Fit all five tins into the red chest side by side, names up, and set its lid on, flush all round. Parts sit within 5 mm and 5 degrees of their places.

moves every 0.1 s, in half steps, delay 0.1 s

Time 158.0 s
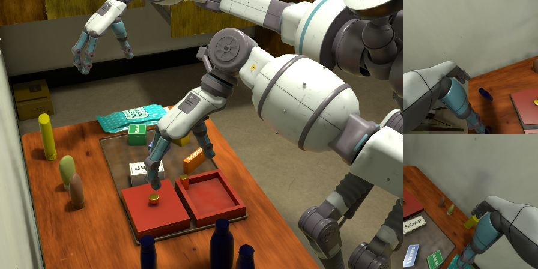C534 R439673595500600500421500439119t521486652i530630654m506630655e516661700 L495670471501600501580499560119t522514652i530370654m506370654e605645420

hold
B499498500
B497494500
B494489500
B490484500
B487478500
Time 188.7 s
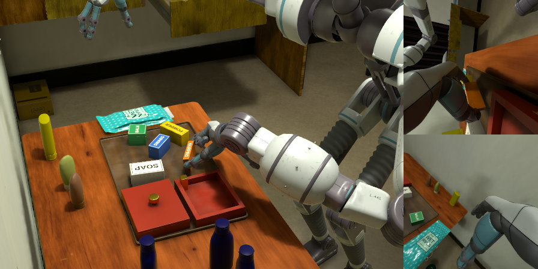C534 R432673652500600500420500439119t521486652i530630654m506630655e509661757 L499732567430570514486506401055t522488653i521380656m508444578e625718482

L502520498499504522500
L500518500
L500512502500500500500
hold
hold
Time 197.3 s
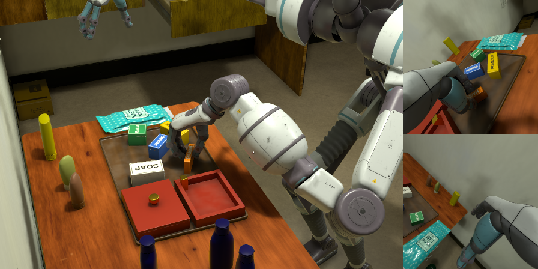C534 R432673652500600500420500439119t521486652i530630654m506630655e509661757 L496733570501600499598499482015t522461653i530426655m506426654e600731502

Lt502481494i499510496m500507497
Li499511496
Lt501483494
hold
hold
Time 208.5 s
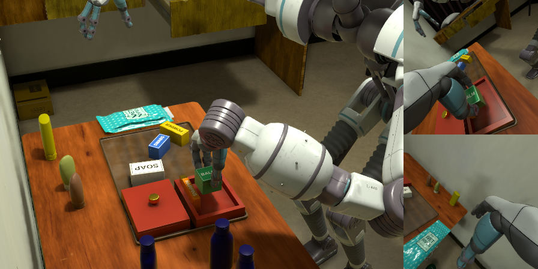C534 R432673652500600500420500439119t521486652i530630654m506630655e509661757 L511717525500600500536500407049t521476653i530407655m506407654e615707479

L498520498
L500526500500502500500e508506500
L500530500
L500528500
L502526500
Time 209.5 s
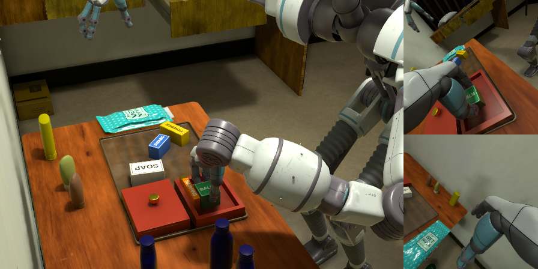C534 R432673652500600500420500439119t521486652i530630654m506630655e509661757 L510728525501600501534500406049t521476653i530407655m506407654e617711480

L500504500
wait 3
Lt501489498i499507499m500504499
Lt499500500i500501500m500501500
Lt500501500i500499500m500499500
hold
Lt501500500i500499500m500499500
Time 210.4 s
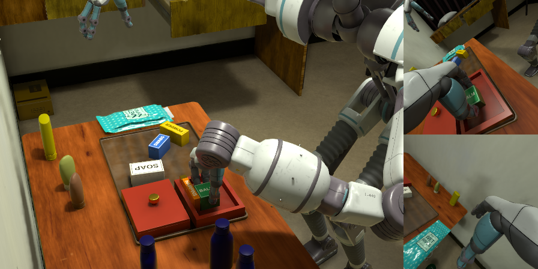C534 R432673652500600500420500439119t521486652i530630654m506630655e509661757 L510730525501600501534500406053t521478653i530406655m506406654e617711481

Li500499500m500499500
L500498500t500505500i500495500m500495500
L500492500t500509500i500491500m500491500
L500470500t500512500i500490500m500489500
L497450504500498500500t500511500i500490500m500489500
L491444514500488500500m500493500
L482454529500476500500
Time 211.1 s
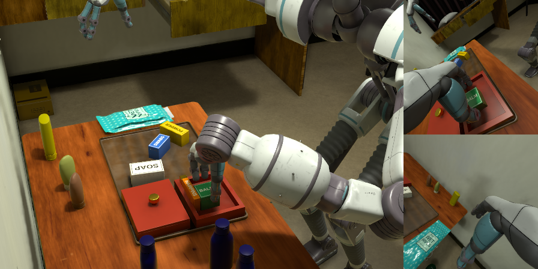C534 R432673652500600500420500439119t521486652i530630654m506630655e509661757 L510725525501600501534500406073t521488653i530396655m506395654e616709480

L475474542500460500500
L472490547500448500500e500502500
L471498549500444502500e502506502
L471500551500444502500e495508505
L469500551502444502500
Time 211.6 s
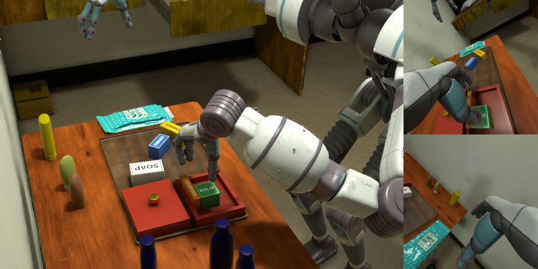C534 R432673652500600500420500439119t521486652i530630654m506630655e509661757 L503717535502600500567499426082t521493653i530391655m506390654e613708480

L469500551500444502500
L469500551500444502500
L471500551500444502500
L471500551500444502500
L469500551500444502500
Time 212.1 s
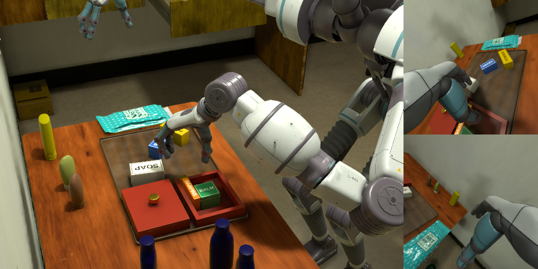C534 R432673652500600500420500439119t521486652i530630654m506630655e509661757 L495718549502600501595499469082t521493653i530391655m506390654e606710485

L469500553498444502500
L469500551498444502500
L471500551498444502500
L471500551498444502500
L471500553498444500500e419478555
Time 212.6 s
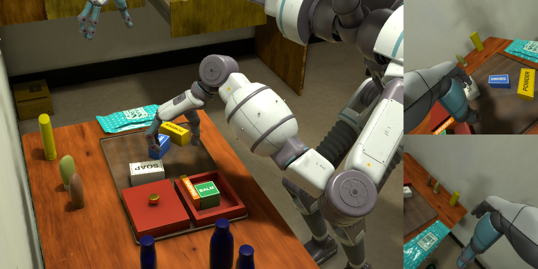C534 R432673652500600500420500439119t521486652i530630654m506630655e509661757 L488717560501600501599499516083t521493653i530391655m506390654e588713497

L469502553498444500500e418440538
L469504551498444500500e418418530
L471510549498444500500e421416537
L472516547498444500500e425422544
L472520545500446500500e427402544
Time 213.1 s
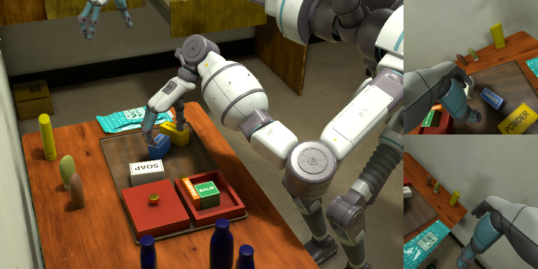C534 R432673652500600500420500439119t521486652i530630654m506630655e509661757 L479719575501600501574499568083t521493653i530391655m506390654e567699508

L475522540500452500500e437394538
L480518528500460502500e449408538
L488510516500476500500e472450525
L497502505e490480510
Le500498500
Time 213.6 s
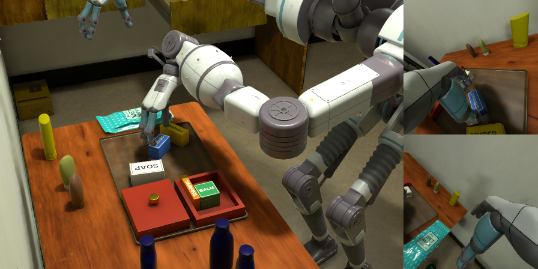C534 R432673652500600500420500439119t521486652i530630654m506630655e509661757 L473724584501600500542500591083t521493653i530391655m506390654e553677518

hold
L500502500
L498520500e501492496
L498538500e502480492
L500542498502500500500e502474490
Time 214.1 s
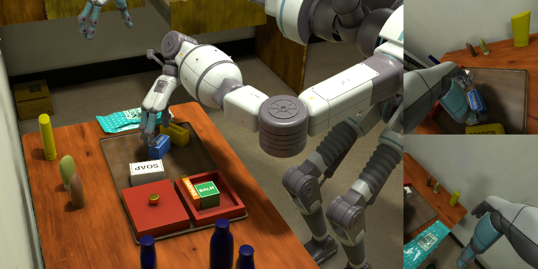C534 R432673652500600500420500439119t521486652i530630654m506630655e509661757 L473725584501600500542500591083t521493653i530391655m506390654e553677518

L500534498e499472494
L500518498e498482498
hold
hold
Lt500497500i500501500m500502500
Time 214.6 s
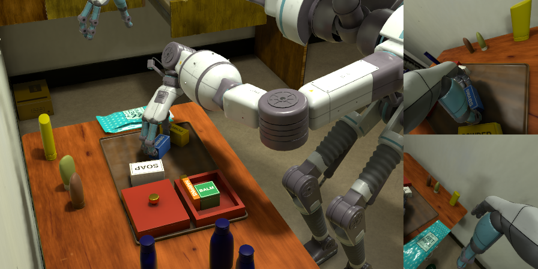C534 R432673652500600500420500439119t521486652i530630654m506630655e509661757 L473732584501600501542499591083t521493653i530391655m506390654e552672517

Lt500493500i500505500m500505500
hold
Lt500495500i500505500m500505500
Lt500496500i500505500m500505500
Lt500501500i500505500m500505500
Lt500497500i500502500m500501500
Lt501487499i500506499m500502499
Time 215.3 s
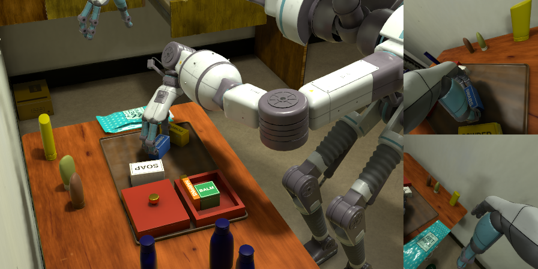C534 R432673652500600500420500439119t521486652i530630654m506630655e509661757 L473732584501600501542499591070t521487653i530397655m506397655e553672517

Lt501477498i500511499m500504499
Lt501476498i500513499m500506499
L500496500t501476497i499516499m500509499
L500474498e499454496
L503448495e500406492
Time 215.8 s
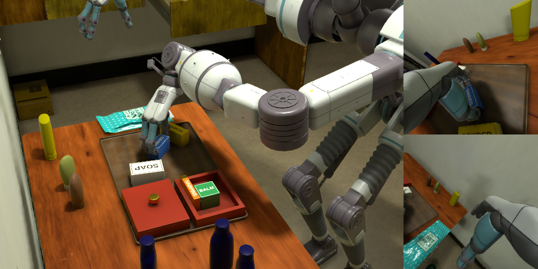C534 R432673652500600500420500439119t521486652i530630654m506630655e509661757 L473732584501600501542499591067t521485653i530398655m506397654e553672517

L513428478500504502500e512370480
L525428458500510500500e533380462
L537446430500518498500e559424431
L547472412500526498500e580464409
L551492402500530500500e595488399
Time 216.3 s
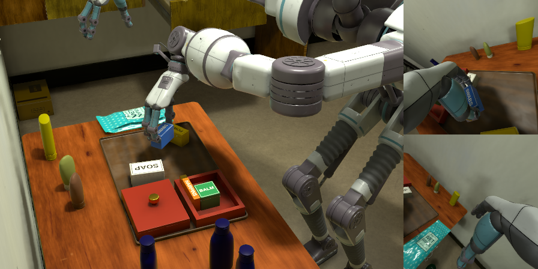C534 R432672652500600500420500439119t521486652i530630654m506630655e509661757 L478717576500600500548500587067t521485653i529398655m505397654e559645508

L551496402500530500500e602490405
L553498405500530498500e609510406
L553498405500530498500
L553502403500530500500
L551500400502530500500e632508425
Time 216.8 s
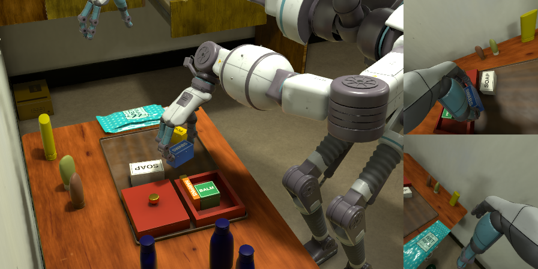C534 R432673652500600500420500439119t521486652i530630654m506630655e509661757 L492716550501600500571499570067t521485653i529398655m505397654e587645483

L553500403502530500500e634506436
L553500405500530500500e631504448
L550502408500530500500e625510459
L547506412500528500500e619512468
L539508431500520498500e592510478
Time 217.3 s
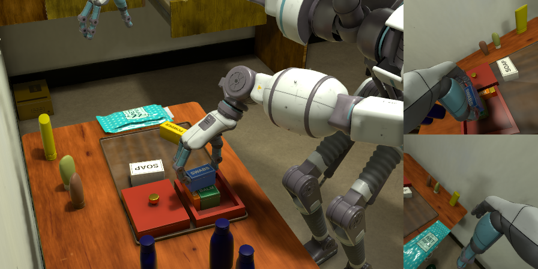C534 R432672652500600500420500439119t521486652i530630654m506630655e509661757 L505716524500600500588500547067t521485653i529398655m505397654e621647467

L524504452500514500500e562504488
L513506478
hold
hold
L498500500
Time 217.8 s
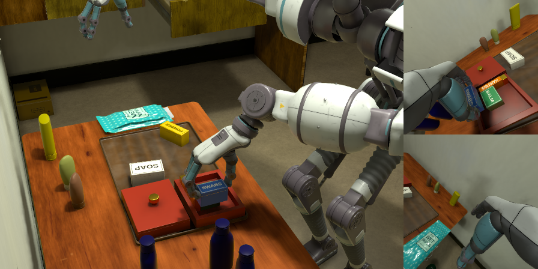C534 R432673652500600500420500439119t521486652i530630654m506630655e509661757 L512717513500600500593500537067t521485653i529398655m505397654e636649464

hold
L500506500500502498500
L502512500
L500516500500502498500
L500518500
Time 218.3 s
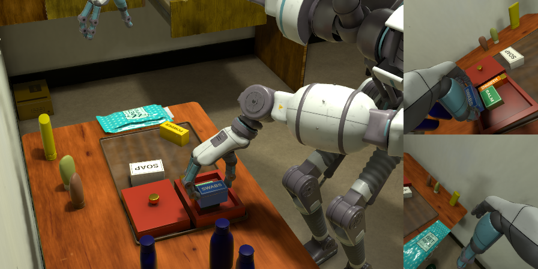C534 R432673652500600500420500439119t521486652i530630654m506630655e509661757 L512718513501600501593499536067t521485653i529398655m505397654e636650464

L500516502
L499514504
L497512505
L497512504
L500514502
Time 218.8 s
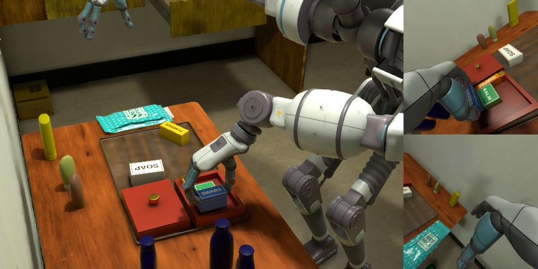C534 R432673652500600500420500439119t521486652i530630654m506630655e509661757 L511722514502600501593498536067t521485653i529398655m505397654e634652464

L500514500
L500516500
L500518500
L498518498e496502501
L497514495
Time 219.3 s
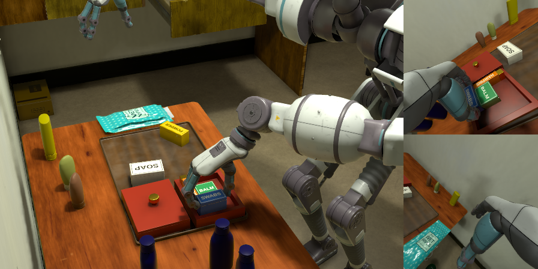C534 R432673652500600500420500439119t521486652i530630654m506630655e509661757 L511726514502600501593498536067t521485653i529398655m505397654e634654464

L495510495
L497510495
L498510498
L498508498
hold
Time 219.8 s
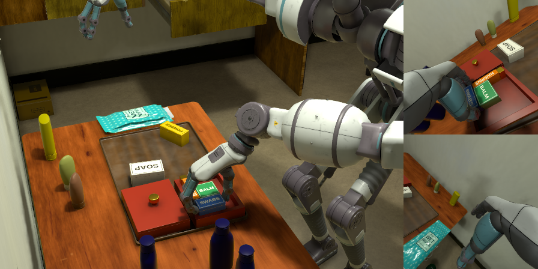C534 R432673652500600500420500439119t521486652i530630654m506630655e509661757 L510730514502600501593498536067t522485653i529398655m505398654e633655464

hold
Lt500482498i500512499m501506499
Lt500494500i500504500m500502500
Lt500501500i500499500m500499500
hold
Li500499500m500499500
Lt500501500i500499500m500499500
L500500500t500503500i500497500m500497500
L500492500t500507500i500493500m500493500
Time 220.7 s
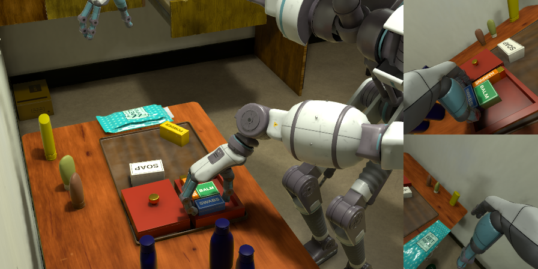C534 R432673652500600500420500439119t521486652i530630654m506630655e509661757 L510730513501600501593498536071t521488653i530396655m506396654e633655464

L500470500t500510500i500491500m500491500
L499448506t500510500i500490500m500490500
L491444533500508500500t500509500i500491500m500491500e487468503
L483454562500518500500i500495500m500495500e468468508
L474476586498528500500e451482510
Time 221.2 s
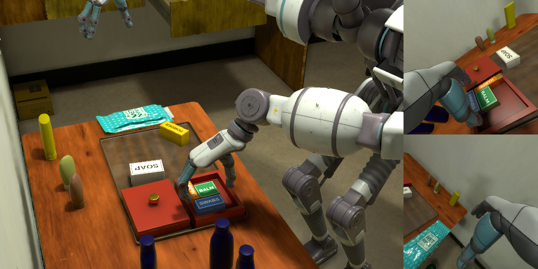C534 R432672652500600500420500439119t521486652i530630654m506630655e509661757 L509720518501600501595499532099t521501653i530382655m505382655e632651464

L471494600500534500500e440492514
L470500604500534500500
L470500604500534500500
L470498606502536500500e430498522
L470502604502536500500e427496528
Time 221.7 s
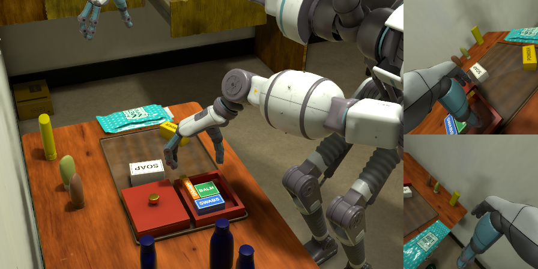C534 R432673652500600500420500439119t521486652i530630654m506630655e509661757 L501718544501600499600499501101t521503653i530381655m505381655e616649469

L470502604502534500500e429498528
L470498604502534500500e428500532
L472500604502536500500e427502536
L470500604500536500500e424502541
L470502604500534500500e423504545
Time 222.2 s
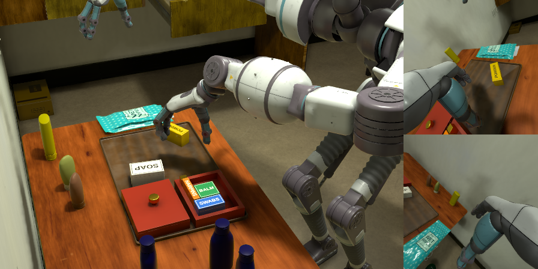C534 R432672652500600500420500439119t521486652i530630654m506630655e509661757 L494718573502600500595498469101t521503653i530381655m505381655e596647477

L470504602502534500500e427504548
L473514599502534500500e428514550
L475522591502532502500e437522546
L481528570502524500500e449524540
L485520544502516500500
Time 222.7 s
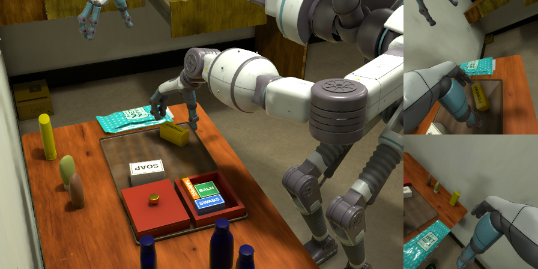C534 R432673652500600500420500439119t521486652i530630654m506630655e509661757 L486721599501600499581498441101t521503653i530381655m505381655e576650491

L494514521502508500500
hold
hold
hold
L502520500500500502500
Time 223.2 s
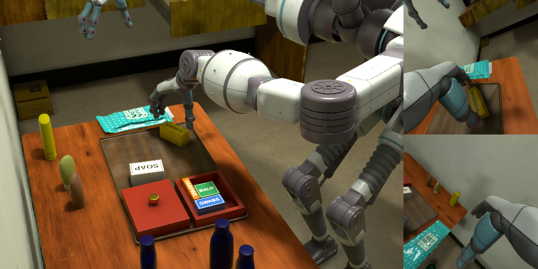C534 R432672652500600500420500439119t521486652i530630654m506630655e509661757 L485724603501600500578499437101t521503653i530381655m505381655e571652494

L502538502
L500544500
L498536500
L500522500
Le500498500
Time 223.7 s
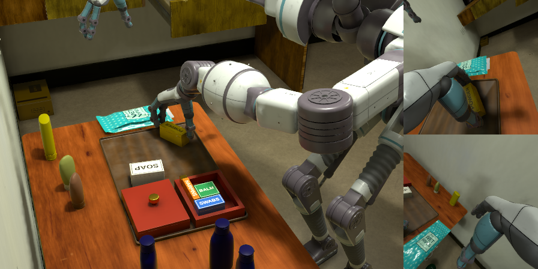C534 R432673652500600500420500439119t521486652i530630654m506630655e509661757 L485732603501600500578499437101t521503653i530381655m505381655e571658494

hold
hold
Lt500498500i500501500m500502500
Lt500495500i500504500m500505500
hold
Lt500496500i500504500m500505500
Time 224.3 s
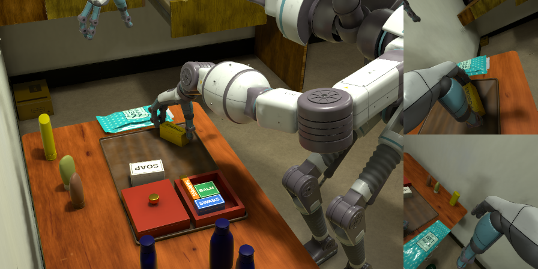C534 R432673652500600500420500439119t521486652i530630654m506630655e509661757 L485733603501600500578499437097t521501653i530383655m505384655e571658494

Lt500496500i500504500m500505500
Lt500496500i500504500m500505500
Lt500501500i500504500m501500500
Lt500497500i500501500m500501500
Lt500487501i500506501m500504500
Lt501477500i500511500m500507499
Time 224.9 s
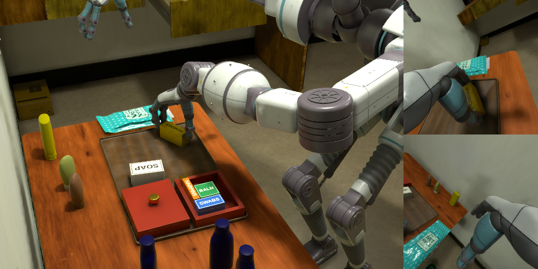C534 R432673652500600500420500439119t521486652i530630654m506630655e509661757 L485733603501600500578499437088t522497653i530388655m506388655e571658494

L500496500t501476499i500514500m500508499
L500476498i500515500m500509499
L503450495
L510432482500502500500e522456482
L520430465502504500500e534458474
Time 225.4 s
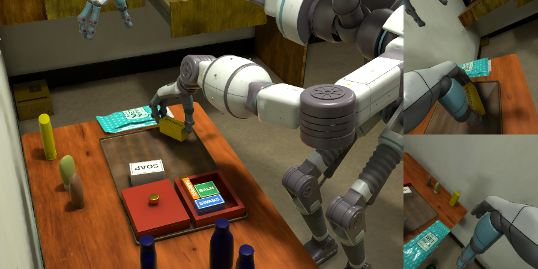C534 R432673652500600500420500439119t521486652i530630654m506630655e509661757 L486726602500600500578499437085t522495653i530389655m506389654e571655494

L529444441502510500500e556474457
L539468422500516500500e568494449
L542486409500518498500e577510445
L544498405500518498500e578518449
L546502405500518498500e579520453
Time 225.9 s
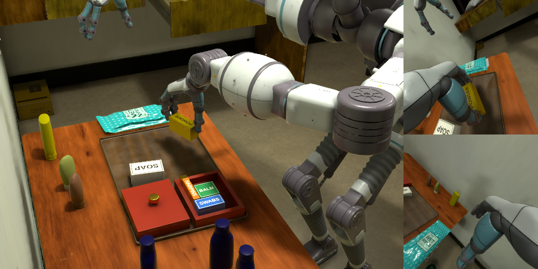C534 R432673652500600500420500439119t521486652i530630654m506630655e509661757 L495715583500600501570501428085t522495653i530389655m506389654e587650482

L546502405500520498500e581524456
L546502405498520498500e580526460
L544502405498518498500e576522467
L544502405500518498500e576520471
L544502405500520498500e573520474
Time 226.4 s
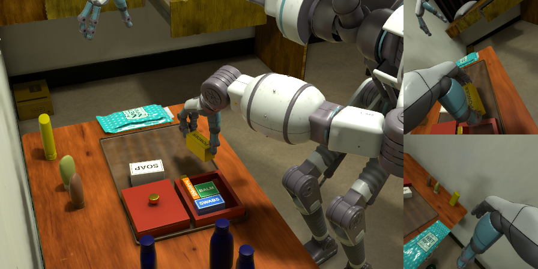C534 R432673652500600500420500439119t521486652i530630654m506630655e509661757 L506715561500600500557501418085t522495653i530389655m506389654e609656471

L546506405498520498500e570520478
L544504405498518498500e565514483
L544506409498518498500e560514486
L540508416498516498500e549512490
L532510435500512498500e536510493
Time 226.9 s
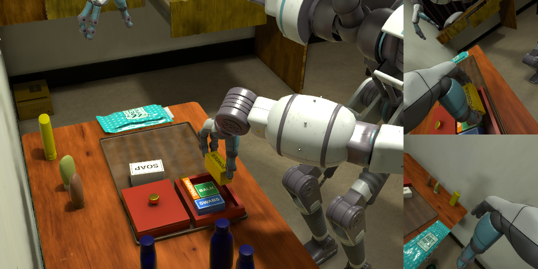C534 R432672652500600500420500439119t521486652i530630654m506630655e509661757 L519716534499600501540501409085t522495653i530389655m506389654e628661465

L522508455500510498500
L511506478
hold
hold
L500500500
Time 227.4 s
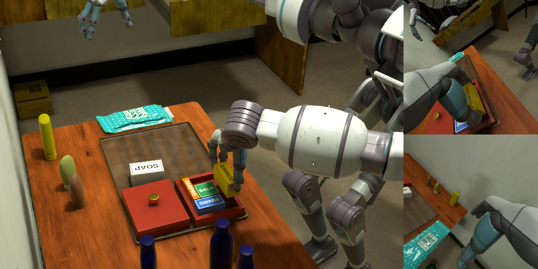C534 R432673652500600500420500439119t521486652i530630654m506630655e509661757 L523717526500600501535501406085t522495653i530389655m506389654e634663464

L500500498498500500500
L498504498498500498500
L496510497499500496500
L496516499498500498500
L498518500
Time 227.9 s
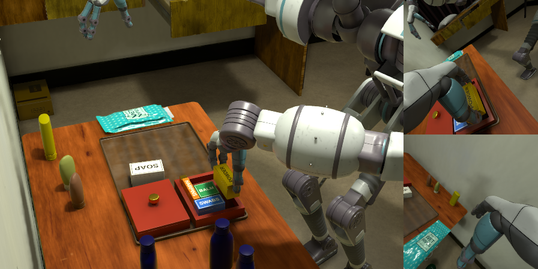C534 R432673652500600500420500439119t521486652i530630654m506630655e509661757 L522718526502600500535500406085t522495653i530389655m506389654e633663464

L498516500
L496514497
L496512497
L496512499
L496512499
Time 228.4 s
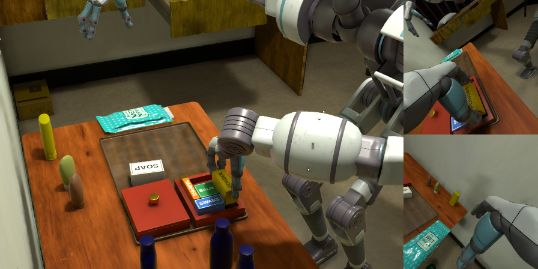C534 R432673652500600500420500439119t521486652i530630654m506630655e509661757 L522722525502600500535499406085t522495653i530389655m506389654e632665464

L498514500
L500516500e500500500
L500518500
L502516498
L505514497
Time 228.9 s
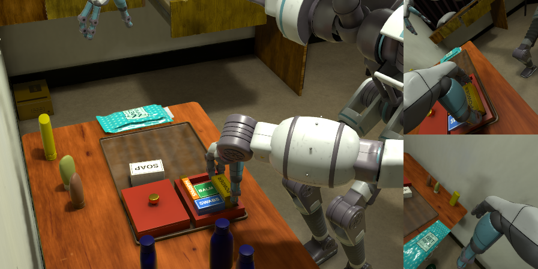C534 R432673652500600500420500439119t521486652i530630654m506630655e509661757 L521727525502600500535499406085t522495653i530389655m506389654e631666465

L505512495
L505510497
L502508498t499477499
L500506498
hold
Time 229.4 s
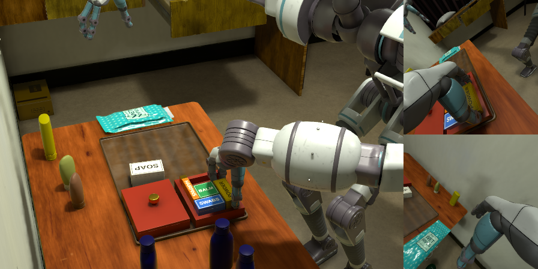C534 R432673652500600500420500439119t521486652i530630654m506630655e509661757 L522729525501600500535499406085t522494653i530389655m506389654e633667464

hold
Lt501483500i500511500m500507500
Lt500494500i500504500m500502500
Lt500501500i500499500m500499500
hold
Lt500501500i500499500m500499500
hold
L500498500t500502500i500497500m500497500
L500492500t500507500i500493500m500493500
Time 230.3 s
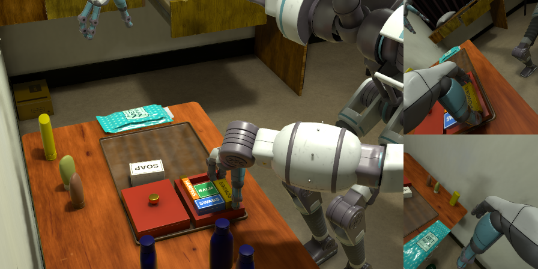C534 R432673652500600500420500439119t521486652i530630654m506630655e509661757 L522730524501600500535500406090t521497653i530386655m506386654e633668464

L500472500t500506500m500494500
L498452502500502500500i500498500m500498500e496474499
L484444509500512500500
L470452518500524500500
L453472527500538500500
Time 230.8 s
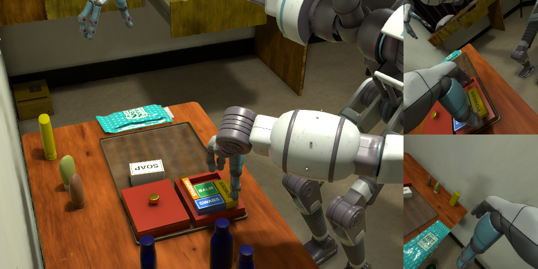C534 R432672652500600500420500439119t521486652i530630654m506630655e509661757 L521721525501600500532499405102t521503653i530381655m505381654e631664465

L445492529498548500500
L442502533498552500500e388502536
L444502533498554500500e389498542
L444500533498554500500e392498549
L444500533498554500500e392498555
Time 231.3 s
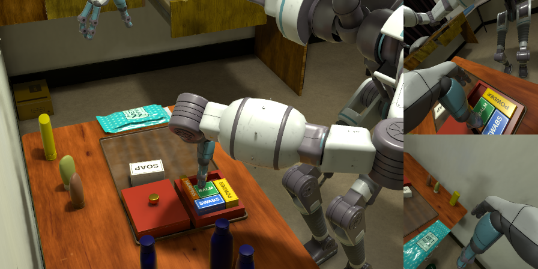C534 R432673652500600500420500439119t521486652i530630654m506630655e509661757 L506717533500600500484500401102t521503653i530381655m505381654e605664472

L444500531498554500500e396496560
L444502531498554502500e401496563
L442500531498554502500e406492568
L444500531498554502500e409490573
L444500533496554501500e410488579
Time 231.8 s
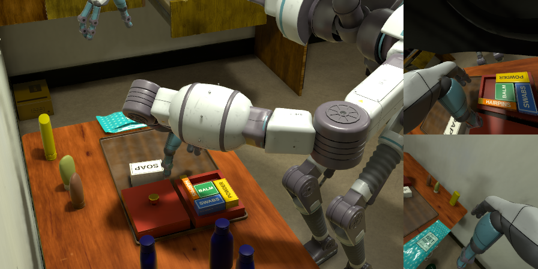C534 R432673652500600500420500439119t521486652i530630654m506630655e509661757 L491717542499600500438500422102t521503653i530381655m505381654e578663489

L444500533496552501500e418472581
L442504531496552501500e425452584
L445506529498554502500e428446589
L445514527498554502500e436466591
L448518526497554504500
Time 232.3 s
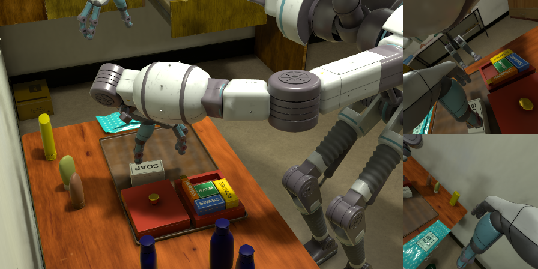C534 R432673652500600500420500439119t521486652i530630654m506630655e509661757 L476718550499600501408499461102t521503653i530381655m505381654e556655511

L456522524495546503500
L466520517495536503500
L482512508498520502500
hold
L500502498
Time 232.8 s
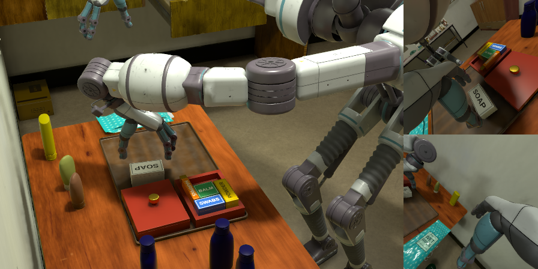C534 R432673652500600500420500439119t521486652i530630654m506630655e509661757 L467723555498600501400498492102t521503653i530381655m505381654e545655528

hold
hold
hold
L498522500500502502500
L498542500
L498548498e497520504
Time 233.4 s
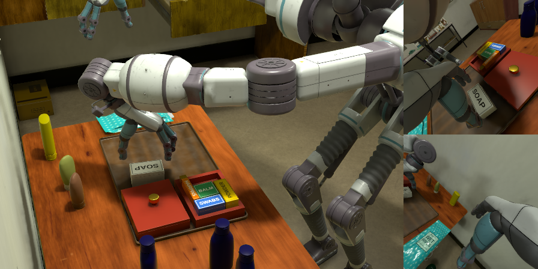C534 R432672652500600500420500439119t521486652i530630654m506630655e509661757 L467724555497600501400497492102t521503653i530381655m505381654e545656528

L498536498
L500520500
hold
L500500500
hold
